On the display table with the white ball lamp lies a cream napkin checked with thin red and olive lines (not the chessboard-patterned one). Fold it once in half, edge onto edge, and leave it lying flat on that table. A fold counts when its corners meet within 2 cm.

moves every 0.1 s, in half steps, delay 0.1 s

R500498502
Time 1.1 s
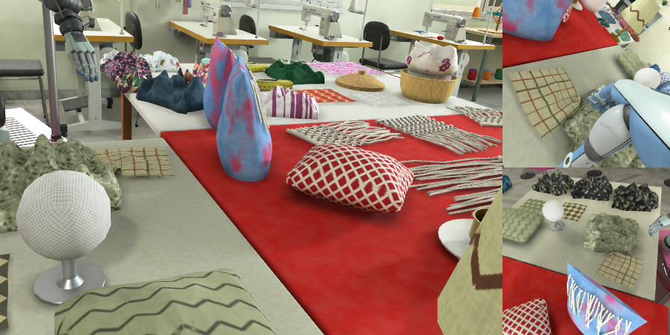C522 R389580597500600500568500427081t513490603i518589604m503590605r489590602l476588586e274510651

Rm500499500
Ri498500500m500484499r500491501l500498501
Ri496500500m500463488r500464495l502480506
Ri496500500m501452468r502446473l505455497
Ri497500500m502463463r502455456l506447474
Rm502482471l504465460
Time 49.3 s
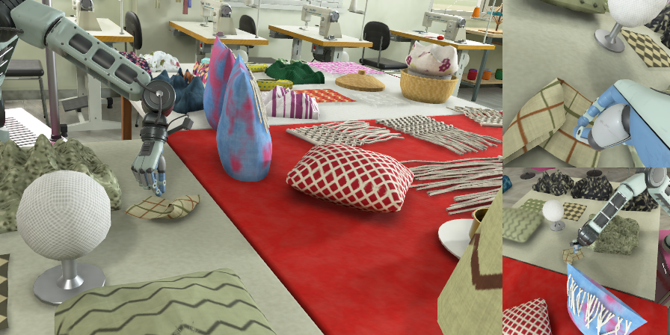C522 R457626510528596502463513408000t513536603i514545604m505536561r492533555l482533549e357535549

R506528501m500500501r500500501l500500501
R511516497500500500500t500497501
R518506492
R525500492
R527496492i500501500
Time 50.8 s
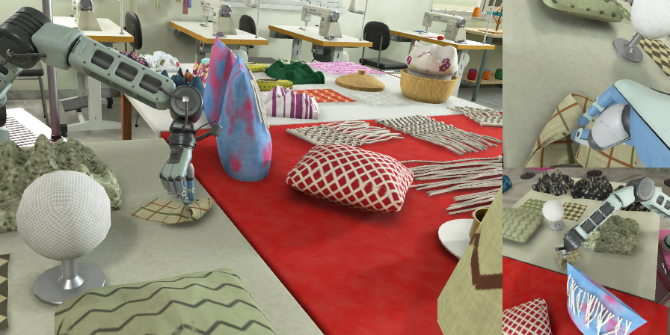C522 R476625502529596502462514408000t513530605i513549606m505536562r492533556l482533550e370549546

R524494486
R515496491
hold
R500496500
hold
hold
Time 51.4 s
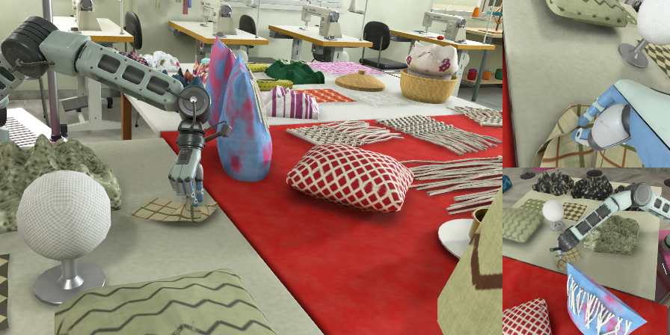C522 R481624500529596502462514408000t513530605i513549606m505536562r492533556l482533550e375554546

hold
R492504500
R485512500
R486518498
R490520498
R500516492
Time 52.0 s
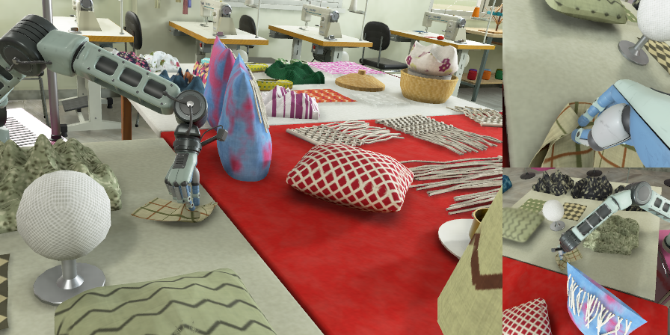C522 R479627499529596502462514408000t513530605i513549606m505536562r492533556l482533550e373553545

R508508485
R517504482
R522498477e521536491
R527498476
R527498474
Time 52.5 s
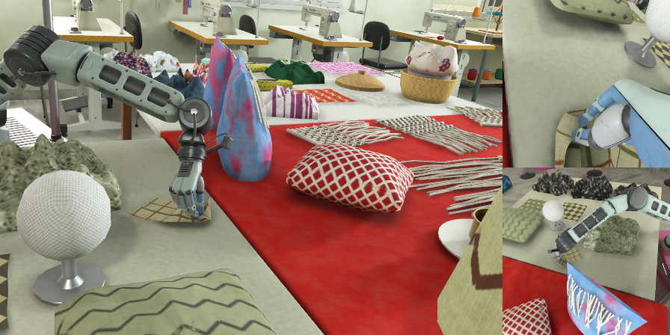C522 R483629494529596502462514408000t513530605i513549606m505536562r492533556l482533550e377559544

R528498478
R526498480
R519498482
R514498487
R508496494
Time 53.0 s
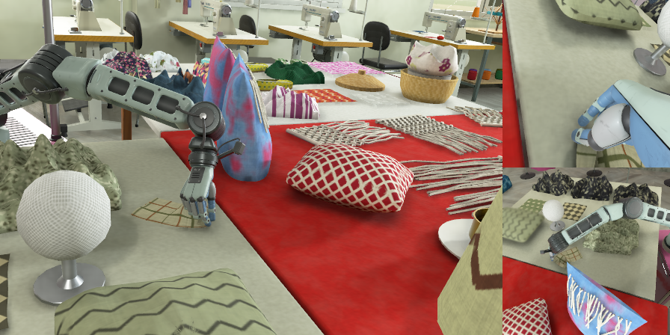C522 R489630488529596502462514409000t513530605i513549606m505536562r492533556l482533550e384569544

hold
hold
hold
R498486501500498502500
R493472504501496504500
R481458512502494509500
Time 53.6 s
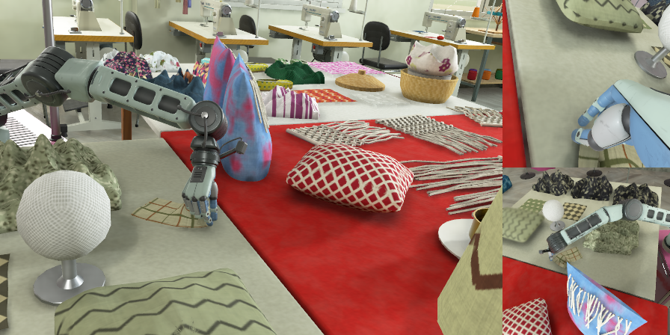C522 R490628488528596503463513408000t513530605i513549606m505536562r492533556l482533550e385571545

R464452518505494512500
R446456525506492516500
R432466532506488518500e445434488
R424480538506488518500e439434489
R422494538506490518500e442440493
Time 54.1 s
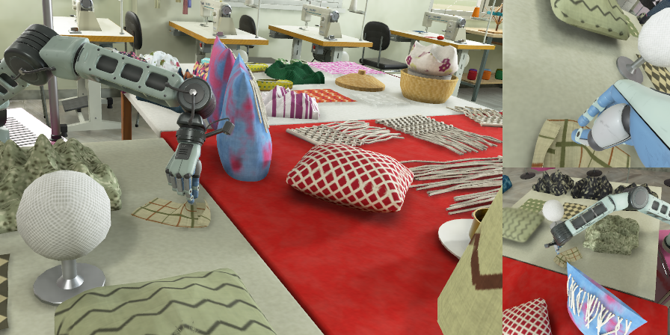C522 R476618494514599508469513406000t513530605i513549606m505536562r492533556l482533550e377558544

R425506536506488518500e449448497
R425518535506488518500e453458496
R439530530506490516500
R450538526507492514500
R466534518505494512500
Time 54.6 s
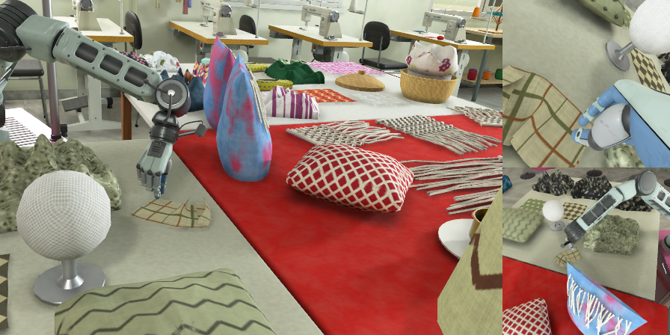C522 R457624503498599514477513404000t513530605i513549606m505536562r492533556l482533550e363545543

R481524510502496507500
R491514504
hold
hold
hold
hold
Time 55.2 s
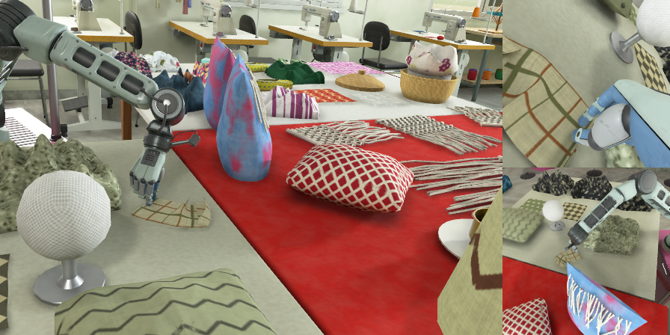C522 R454628505493599515478514403000t513530605i513549606m505536562r492533556l482533550e362545542

hold
R501498502
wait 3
R500500500
R500504500
R498508501
R498508501
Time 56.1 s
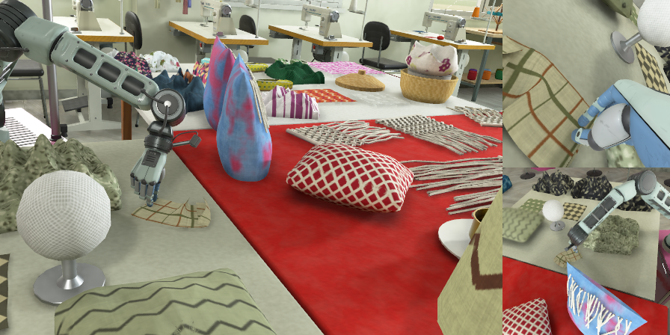C522 R454629505493599515478514403000t513530605i513549606m505536562r492533556l482533550e362545542

R500508502
R500510502
R500510502
R500508502
R500498502
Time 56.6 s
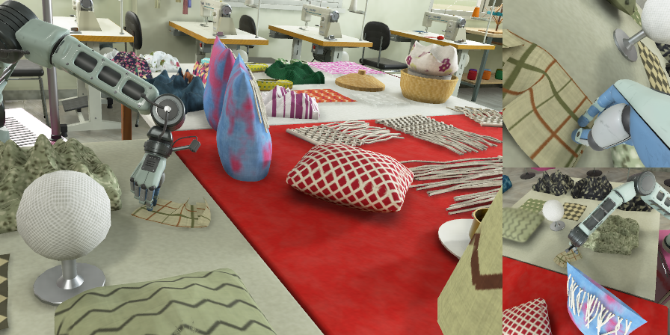C522 R454632505493599515478513403000t513530605i513548605m505536562r492533556l482533550e363546542

hold
R500498502
hold
Ri500502500
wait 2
R500500502500498502500
R498504501501498502500
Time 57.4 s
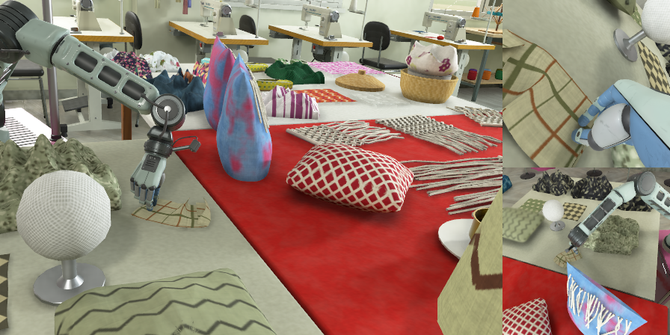C522 R454632505493599515478514403000t513530605i514549605m505536562r492533556l482533550e363546542

R495506497502496500500i499502501
R488506489500494500500
R481506477500492500500
R475504467500488500500i499506502
R473504462500486500500i498509503
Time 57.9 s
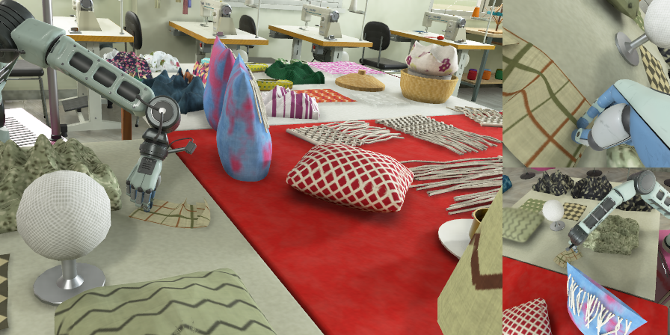C522 R451632501492598515484514402000t513530605i514543603m505536562r492533556l482533550e361546541

R470506457500484500500i498511503
R468506455500482500500
R468508457500484500500i497513504
R471508462502486500500i497515504
R474508464502488500500i497516504
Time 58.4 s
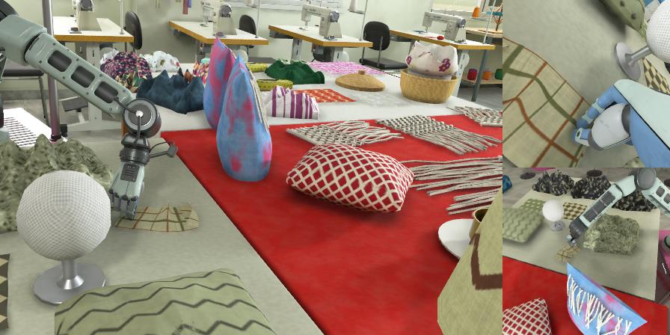C522 R444632490490599514499514401000t513530605i514542604m505536562r492533556l482533550e354544537

R480508474500490500500i497518504
R486508484500494502500i497519504
Ri497520503
Ri497519502
R494512499500500500500i497520501
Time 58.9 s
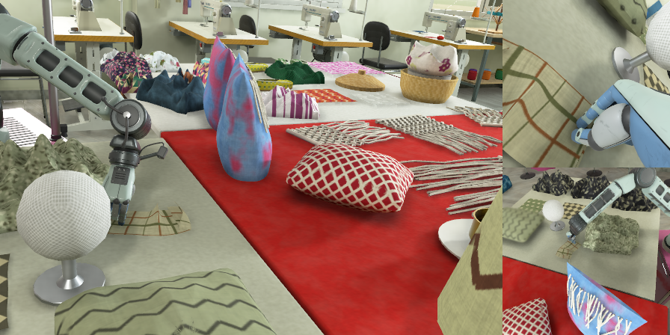C522 R441632485488598513505514401000t513530605i514545606m505536562r492533556l482533550e350543535

Ri497519500
hold
Ri498518499
hold
hold
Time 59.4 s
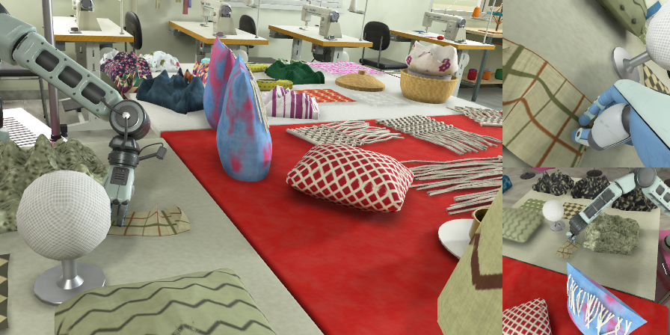C522 R441632485489599513505513401001t513530605i513550603m505536562r492533556l482533550e350543535

Ri498514503
hold
hold
Ri498512504
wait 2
R500492502t500491500i497522502
R500482502500498498500t500483500i498533499
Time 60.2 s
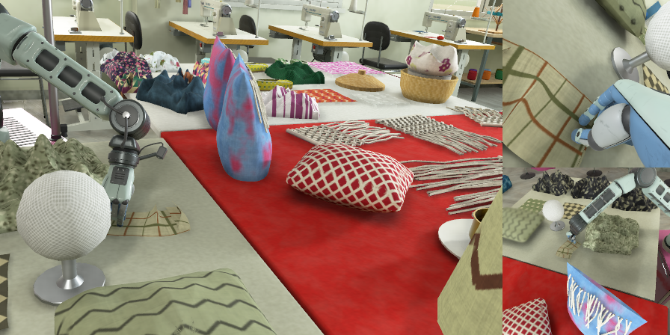C522 R441632485489599513505513401001t513530605i513551605m505536562r492533556l482533550e350543535

R507470504498488491500t500479500i500534495
R519458505496478484500i501509498
R535456507494476482500i501493500
R549462509494476482500i501486502
R559476511494476482500e502508492
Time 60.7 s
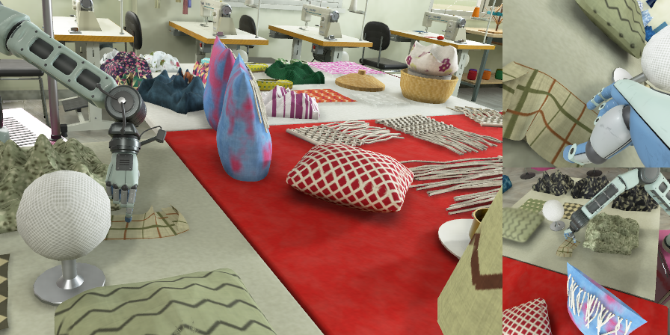C522 R447623486498600509521509403036t513509605i512577605m505536562r492533556l482533550e346539536

R561494511494478482500
R557510510496478484500i500498500
R549520509495480486500
R531524506497486489500
R519518507498490491500
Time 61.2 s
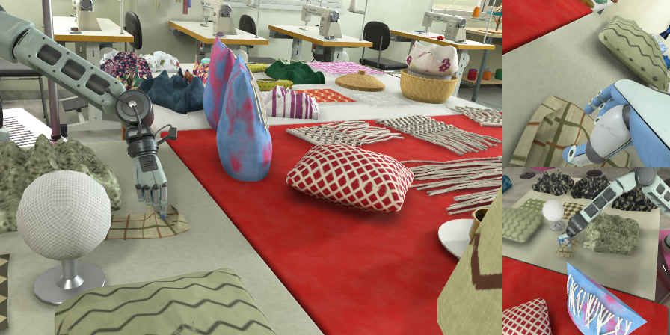C522 R462625488510599505540501409033t513508605i513570605m505536562r492533556l482533550e349543534

R507510504
hold
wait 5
R498496500
hold
hold
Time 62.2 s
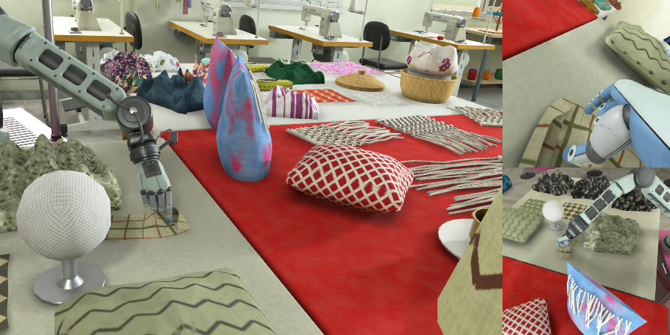C522 R464627488513599505543499410033t513508605i512570605m505536562r492533556l482533550e349544533

R500498502
R500500502500498500500
R500508498498484500500
R503516497498472500500
R501518496500478500500
R502514500
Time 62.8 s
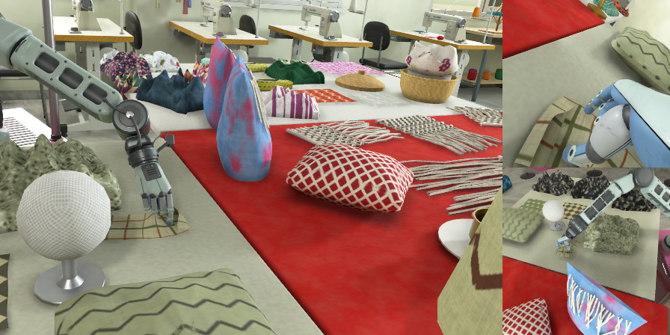C522 R464629487512599506552499415033t513508605i512570605m505536562r492533556l482533550e348546531

R503508505
R507502506e503508495
R514498510
R519498513
R524496519
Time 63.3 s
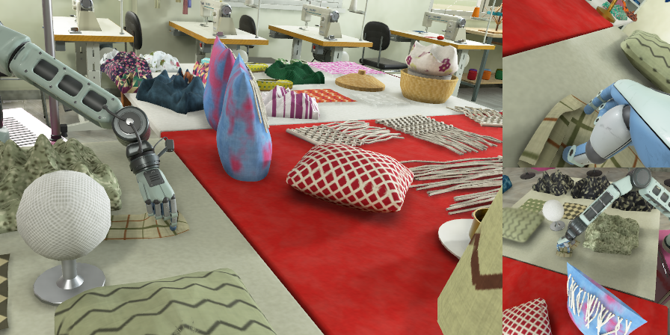C522 R466632488512599507556499417033t513508605i512570605m505536562r492533556l482533550e348548529

R528496520
R530498520
R530498520
R526498519
R528496521
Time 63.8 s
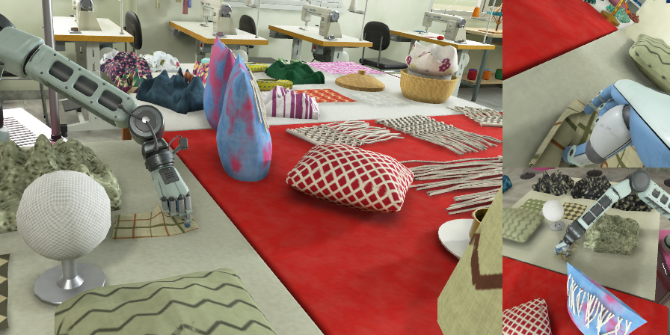C522 R473632493512599507556499417033t513508605i512570605m505536562r492533556l482533550e354550531

R526496519
R525498517
R517498513e513512499
R510498509
R505498505
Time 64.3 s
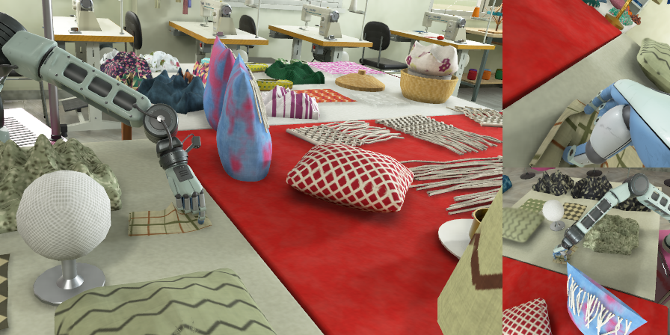C522 R480632497512599507556499417033t513508605i512570605m505536562r492533556l482533550e360552533

hold
hold
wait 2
R501494502
R505492505
R509490506
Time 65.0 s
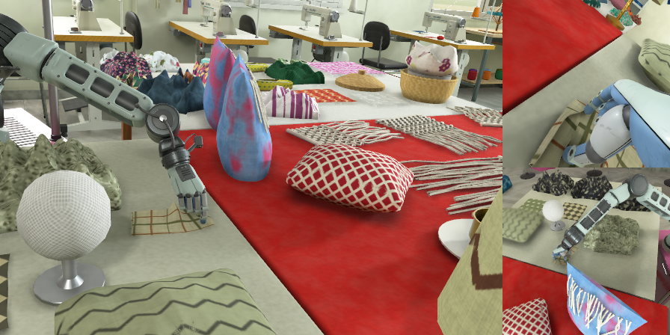C522 R481632498512599507556499417033t513508605i512570605m505536562r492533556l482533550e360553533

R511488507
R511486507
R510488509
R512492509
R514492512
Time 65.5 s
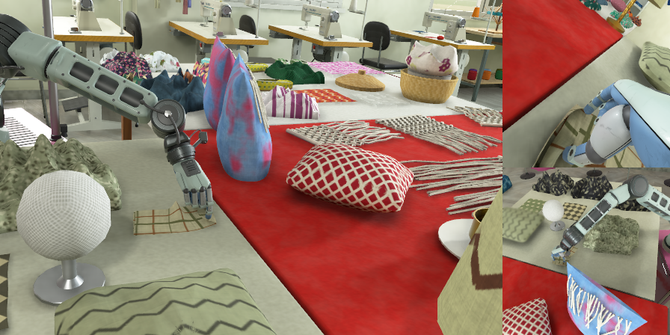C522 R484629500512599507556499417033t513508605i512570605m505536562r492533556l482533550e362553534

R514494512
R512496509
R507498506
hold
hold
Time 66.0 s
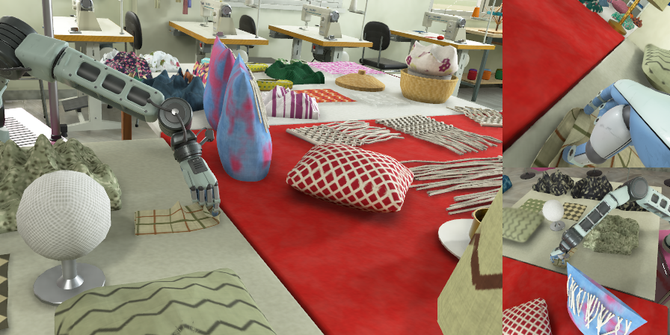C522 R487629502512599507556499417033t513508605i512570605m505536562r492533556l482533550e365554536

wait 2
R502500499
R507502496
R512504493
R517504492
R521504491
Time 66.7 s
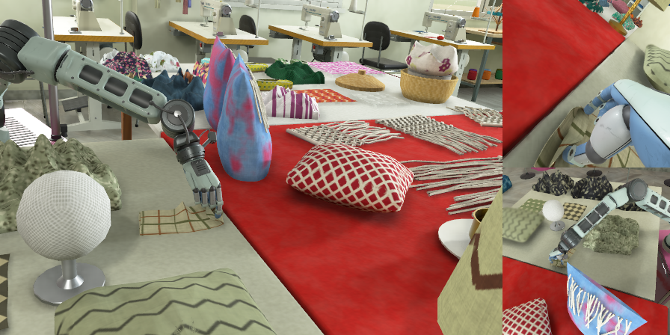C522 R489629501512599507556499417033t513508605i512570605m505536562r492533556l482533550e366556536

R523500491
R525500492
R526500494
R523500498
R516500500
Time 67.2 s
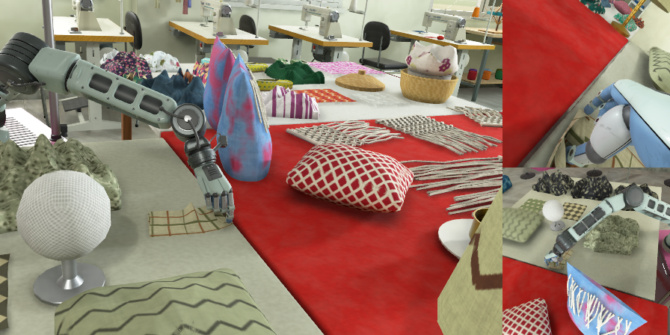C522 R496631499512599507556499417033t513508605i512570605m505536562r492533556l482533550e372563536

R510498502
hold
hold
hold
hold
